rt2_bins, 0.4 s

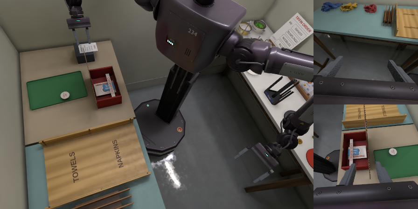R 245 -488 266, 37 56 -74, 84 -55 0, 48. L 258 538 247, 77 -24 -59, -38 -92 -12, 110. Base. Camera 706 216 1077, -46 -19 -87, -60 79 15

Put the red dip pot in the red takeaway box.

0 183 107 111 129 129 128 126 129 128 128 128 128 128 0 128 128 128
